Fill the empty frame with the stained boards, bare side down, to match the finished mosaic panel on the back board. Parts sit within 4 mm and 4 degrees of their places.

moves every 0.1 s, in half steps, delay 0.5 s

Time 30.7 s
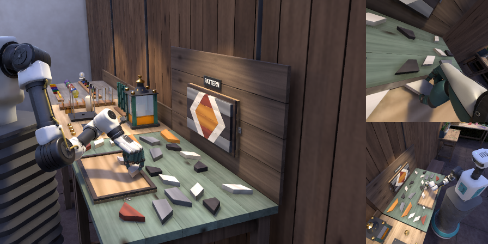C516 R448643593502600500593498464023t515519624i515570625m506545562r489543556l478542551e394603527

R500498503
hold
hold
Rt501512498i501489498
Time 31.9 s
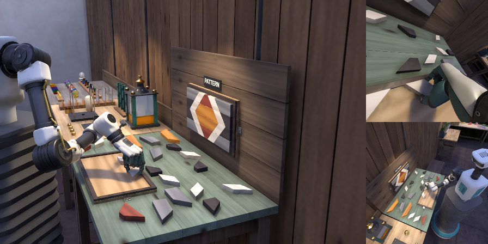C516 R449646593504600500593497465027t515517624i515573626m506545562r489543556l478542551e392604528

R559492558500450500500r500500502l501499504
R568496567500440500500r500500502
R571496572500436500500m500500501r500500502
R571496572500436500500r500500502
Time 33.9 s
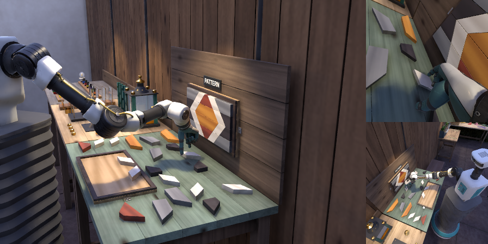C516 R502642644500600500532499595055t515499624i514594626m506543574r490540566l479539559e433584574

hold
hold
R496496498
R495494496
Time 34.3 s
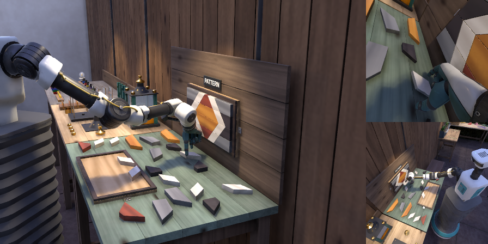C516 R504643646501600500525500597055t515499624i514594626m506543574r490540566l479539559e433583579

hold
hold
hold
R499502498501498502500
R501510502502498503500
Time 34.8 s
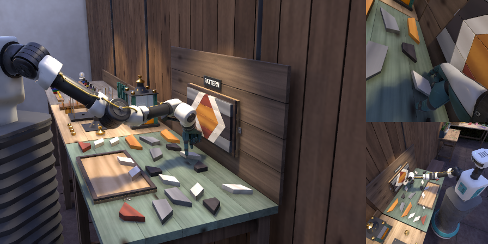C516 R504643646501600500525500597055t515499624i514594626m506543574r490540566l479539559e433583579

R500520503
R497526502
R496522498
R495510496
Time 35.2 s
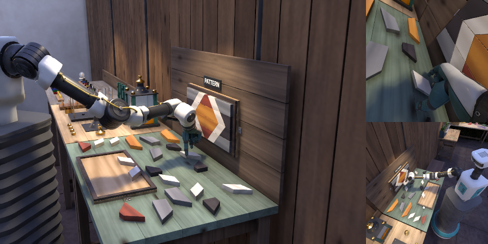C516 R504644646501600500525500597055t515499624i514594626m506543574r490540566l479539559e433582579

R494500492
R493498487
R492496479
R490494475
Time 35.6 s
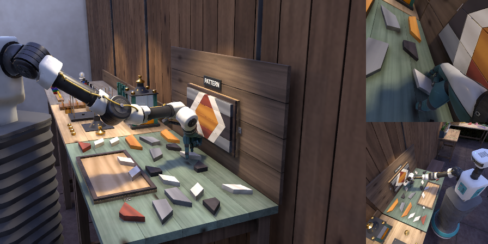C516 R505649646499600501524499597055t515499624i514594626m506543574r490540566l479539559e433580584

R491494477
R493492483
R495480494
R496468501
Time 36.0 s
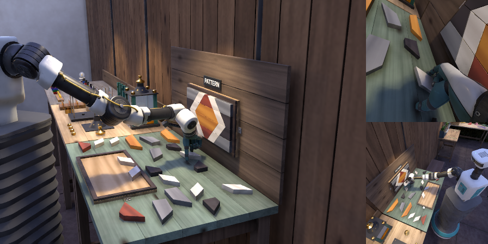C516 R504650644500600501525499597055t515499624i514594626m506543574r490540566l479539559e433582581

R497464510
R494474516502500499500
R495484523504500499500
R495492523
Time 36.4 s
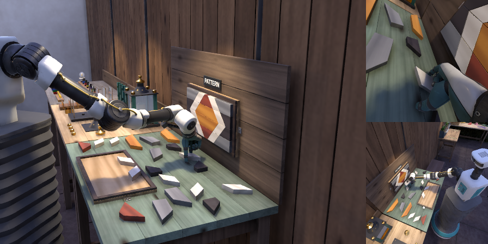C516 R503649641500600501525499597055t515499624i514594626m506543574r490540566l479539559e433584575

R496496515
R496496505
hold
R496494498502500499500
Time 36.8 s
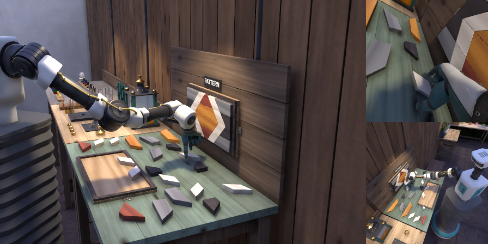C516 R503644644500600502525498597055t515499624i514594626m506543574r490540566l479539559e433583576

hold
hold
hold
R502496499t500511500i500490500
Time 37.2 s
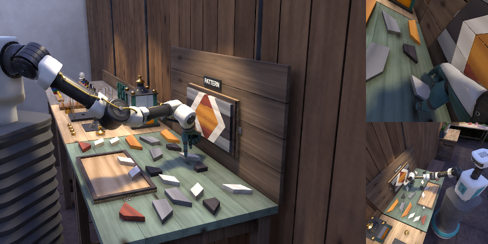C516 R503644646500600503525497597055t515499624i514594626m506543574r490540566l479539559e433583578

R506496498497500500500t501505501i501496501
R504496499t500503500i500499500
Rt500502499i500499499
Rt500501499i500494499
Rt500503500i500498500
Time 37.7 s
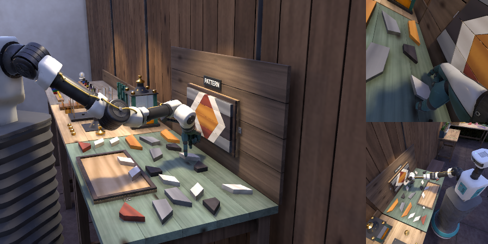C516 R503644646500600503524497597054t515499624i514594626m506543574r490540566l479539559e433583578

Rt500504500i500497500
R496504498502500499500t500505500i500495500
R497520500t500504500i500496500
R496526498t500504500i500495500
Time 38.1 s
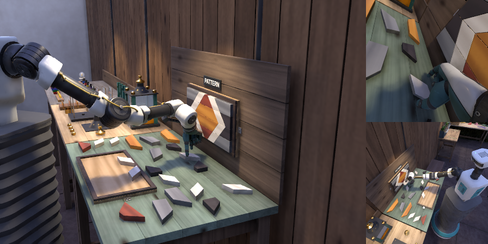C516 R505644646500600502524498597044t515507624i515587625m506543574r490540566l479539559e434582580

R497516500t500504500i500495500
R496504498i500495500
Rt500503500i500495500
Rt500504500i500494500
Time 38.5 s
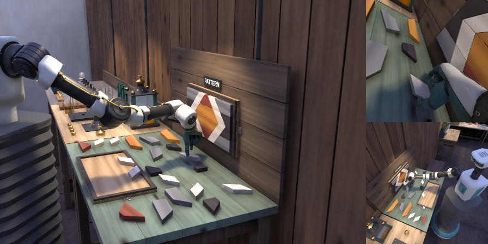C516 R505646646501600503524497597037t515511624i515582626m506543574r490540566l479539559e433582580

Rt500504500i500494500
Rt500504500i500494500
Rt500500501i500497500
Rt500507499i501492498m500500499r500500499
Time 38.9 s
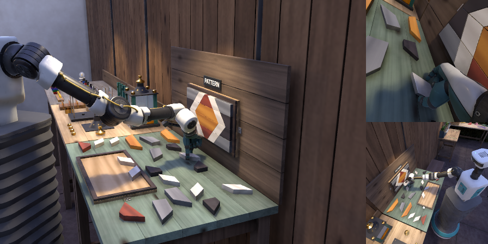C516 R505649646501600503524497597030t515515624i515576626m506543574r490540566l479539559e433582582

Rt501516497i502484496m500500497r500500497l500501498
R496492498t502523495i503479494l501500497
R496484498m500500497r500500497l501501497
R496470498t502523495i503478494m500500497r500500497l501501497
R496456498m500500497r500500497
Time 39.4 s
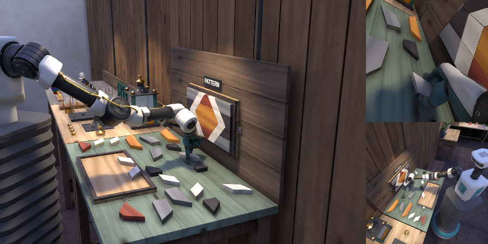C516 R505649646501600503524497597026t515517625i515572626m506543574r490540566l479539559e433582582

R493450497m500500497r500500497l500500498
R488452497m500500497r500501497l500500498
R474464494
R454478491500502500500m500500497r500501498l500501498
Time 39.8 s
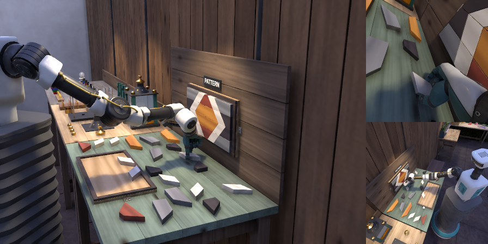C516 R505648646501600503524497597023t515519624i516570625m506543570r490540562l479539556e433582581

R429492487501504502500
R407496483
R390496481500504500500m500501498r499501499l500501499
R384496482500504500500
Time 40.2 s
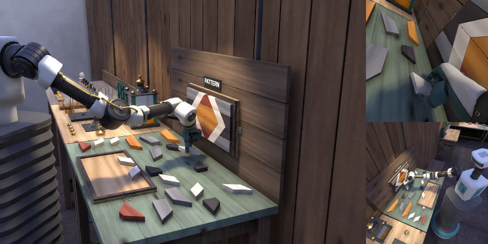C516 R504639646501600503525497597023t515519624i516570625m506543566r490540559l479540553e434583574

R384496482501504502500
R387496483501504502500m500501500r500502499
R387498483501504502500
R385498484500506500500
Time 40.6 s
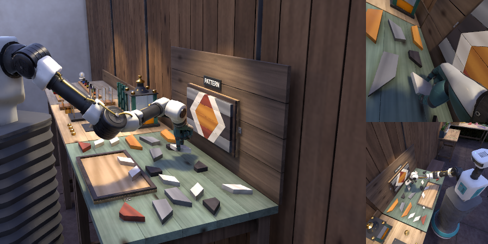C516 R489638644501600503526497596023t515519625i516570625m506543564r490541557l478541552e430589556

R385498484
R384498482498504501500
R386498481498504501500
R388498482500504500500
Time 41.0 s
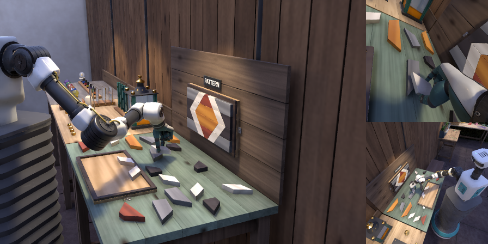C516 R467638640501600503530496595024t515519625i516570625m506545563r490543556l478542551e423592542

R393498485500504500500
R402500487500504503500
R419500490
R440504492498502501500
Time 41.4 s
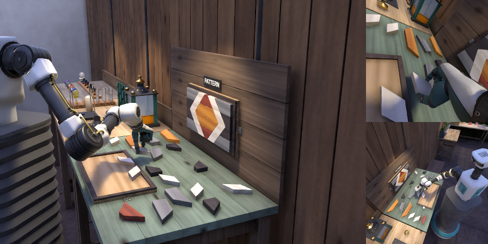C516 R444638636501600503533497594024t515519625i516570625m506545563r490543556l478542551e409600536

R463502497
hold
R497498502
hold
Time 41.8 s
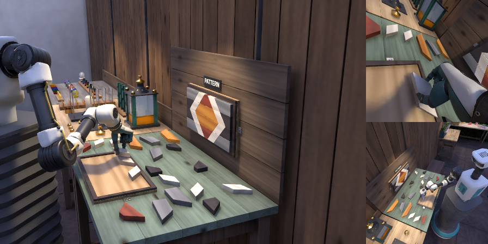C516 R424638633501600504536496593024t515519625i516570625m506545563r490543556l478542551e384610537

hold
hold
hold
R498498504
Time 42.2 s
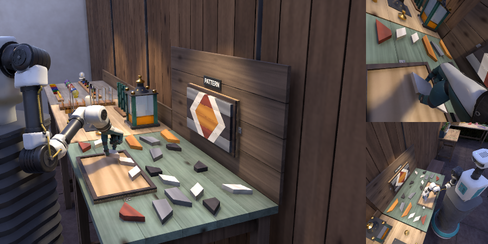C516 R418639632501600503536497593024t515519625i516570625m506545563r490543556l478542551e376611538

R499500506
hold
hold
hold
R497500502499502498500t503523494i502479494
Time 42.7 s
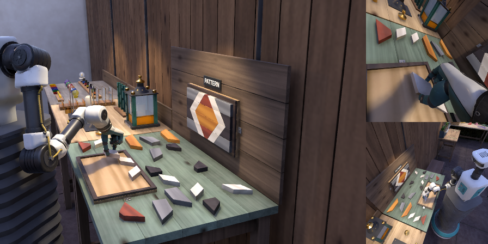C516 R418639632501600503536497593024t515519625i516570625m506545563r490543556l478542551e376611539

R495502504498502497500
R495504504
R497508502
R498516501
R500522500
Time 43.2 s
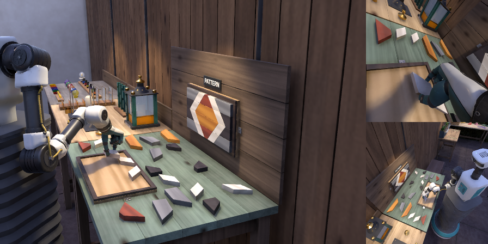C516 R418639632501600503536497593024t515519624i516570625m506545563r490543556l478542551e375612539

R498522501
R500522503
R500516503t500522495
R500508503
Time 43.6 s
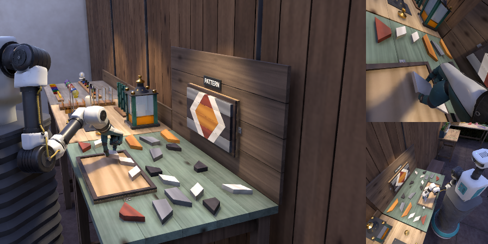C516 R418641632502600502537497593023t517519624i514570625m506545563r490543556l478542551e373612540

R500502503
hold
hold
R498498501499496498500
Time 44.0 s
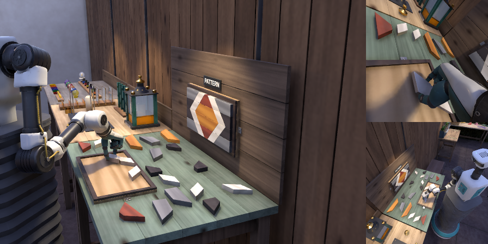C516 R418645632502600502537497593023t517519624i514570625m506545563r490543556l478542551e372612540

R498496501499492498500
R498500501
R498502501500496500500
hold
R498502501
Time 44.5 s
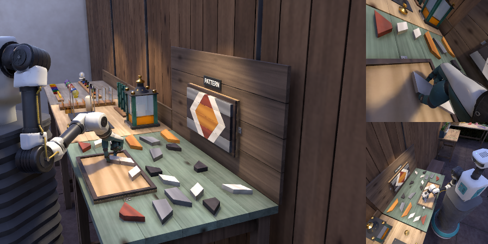C516 R418646632502600502537497593024t516519624i514570625m506545563r490543556l478542551e372612540

hold
hold
Rt500511498i502489498
R498500501t500501500i500499500
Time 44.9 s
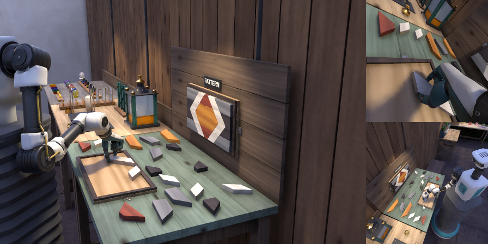C516 R418646632503600502533497594024t516519624i514570625m506545563r490543556l478542551e374612539

Rt500498500i500502500
R497498502t500496500i500504500
R498486504t500490500i500511500m500499503r500499502l500499501
R498472511500496500500t500489500i501513500m500499507r500496504l501497503
R495466528500486500500t500495500i501509500m500498507r500499505l500499504
R492468547500474500500t499500500i500503500m500499507r500499503l500499503
R488480573500462500500r500501504l500500502
R482492592500450500500i500499500m500501503l500500503
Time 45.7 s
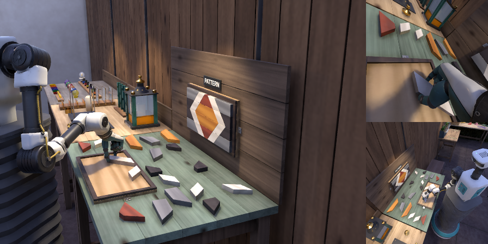C516 R418646632502600502533498594029t516516624i514574626m506545563r490543556l478542551e374612539

R476498604500442500500r500501503
R471496607501438502500m500500501r500500502l501500502
R464496607501436502500l501500502
R460496605501438502500r500499501
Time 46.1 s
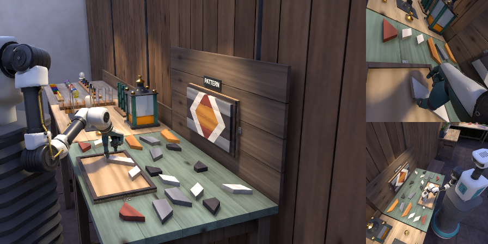C516 R417640638502600502522497598040t515509624i515585626m506543572r490541561l478540555e377613548

R453496603500436500500r500499501l500500501
R448496599500436500500
R443496595500436500500
R438498592500436503500r500500501
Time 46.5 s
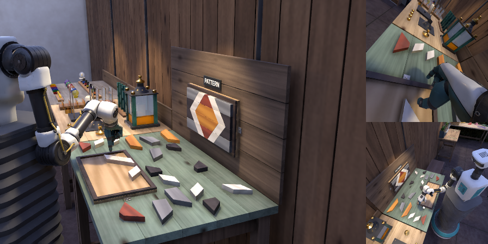C516 R412640659501600503482497598039t515509624i515584626m506544574r490541564l478540558e381614571

R438502582501440502500
R441508569500448500500
R453516548500462500500
R466518532500474500500
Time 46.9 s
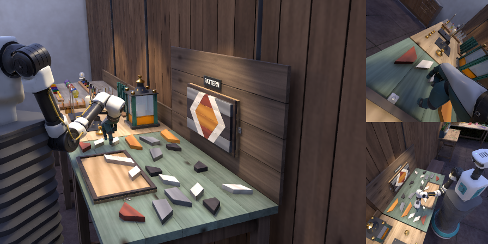C516 R403640679499600502442498581039t515509624i515584626m506543574r490540565l478540559e381607596

R481512514
R492502503502496499500
R499498498
hold
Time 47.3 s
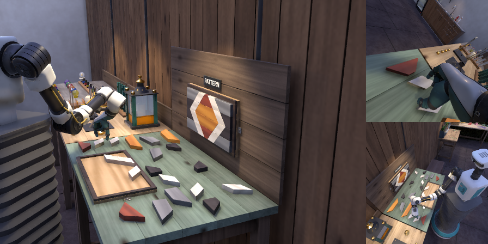C516 R391642695498600501415497553039t515509624i515584626m506543574r490540566l478540559e380595615

R497498500500500500500
hold
R499496498
R499504498t500504500i500496500
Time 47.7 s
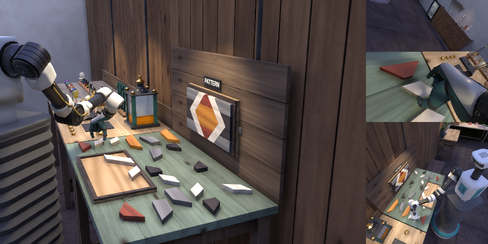C516 R388644698497600501411497546039t515509624i515584626m506543574r490540566l478540559e379593618

R498522497
R495528496t500504500i500496500
R498518497500498500500t500504500i500495500
Ri500495500
R499498498t500504500i500494500
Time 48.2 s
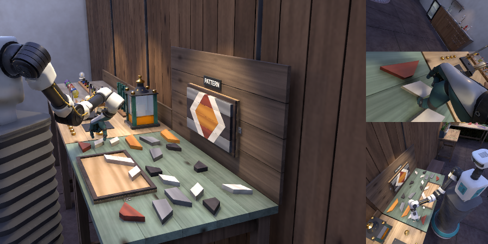C516 R389644698497600501411497546039t515510624i515584626m506543574r490540566l478540559e380592618

R496498498t500504500i500494500
Rt500504500i500493500
Rt500504500i500493500
Ri501494499
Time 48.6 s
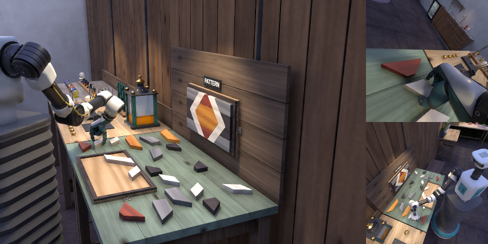C516 R388649697497600501411497545031t515515624i515578626m506543574r490540566l478540559e380592618

Rt501513498i502487497m500500498r500500497l501500498
Rt502521495i503480494m500500497
R497492500t502523495i502480494m500500497r500500497l501500497
R497486500t502524494i503477493m500500497r500500497
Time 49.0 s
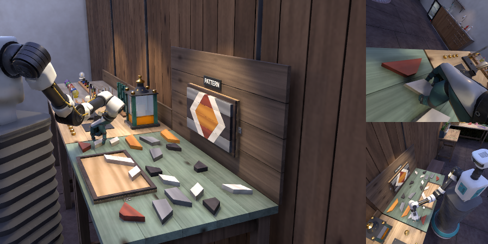C516 R388649697497600501411497545025t515518625i515571626m507543574r490540566l478540559e380592618

R497472500m500500497r500500497l500500498
R499460498m500500497r500500497l500500498
R499452496m500500497r500500497l500501498
R499454488
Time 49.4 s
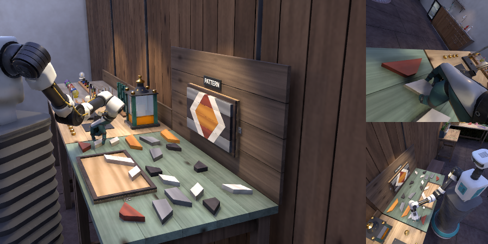C516 R388649697497600501411497545023t515519624i515570626m507543571r490540563l479540557e380592618

R500464476m500500497r500501497l500501498
R502480454
R507494431500498500500
R509498407m500501498r500501499l500501498
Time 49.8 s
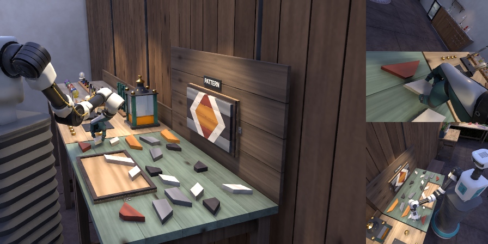C516 R388642697497600501411497545023t515519624i516570626m507543567r490540560l479540554e379593618

R510498394498496501500
R511498386497496500500
R511498386m500501499r499501499
R511498386500496500500
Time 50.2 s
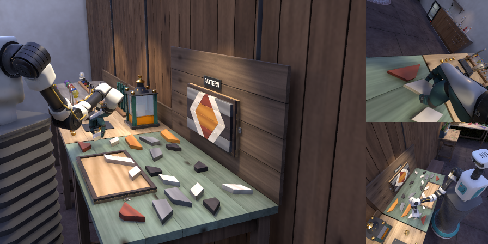C516 R389638689497600502411497545023t515519624i516570626m507543565r490541557l478541552e378598611

R511498389498496501500
R511498389498496501500
R512498390498496501500
R512498390
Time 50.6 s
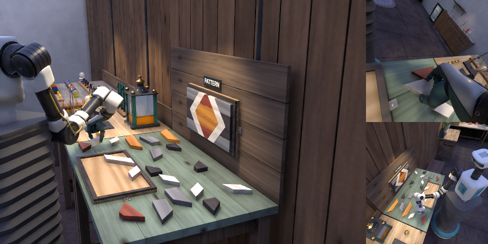C516 R392638667498600501410497543023t515519624i516570626m507545563r490542556l478542551e379608593

R513498387500496500500
R513498387500496500500
R510498394498496501500
R510500404498496501500t503523495r500501500
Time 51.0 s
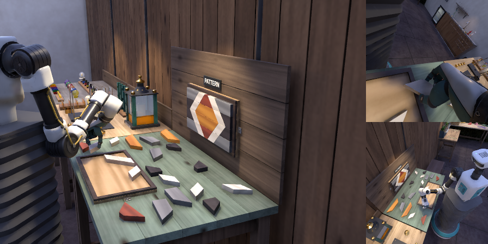C516 R395638645498600501409497540024t515519624i516570626m507545562r490542556l478542551e386613571

R507500424
R505502445
R501502467
hold
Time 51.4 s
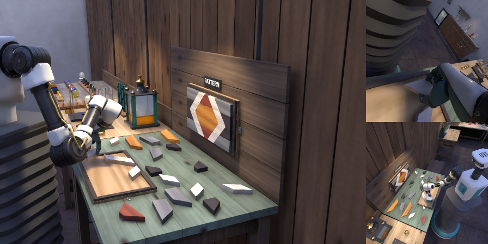C516 R398638623498600501408497538024t515519624i516570626m507545562r490543556l478542551e403605541

hold
hold
hold
hold
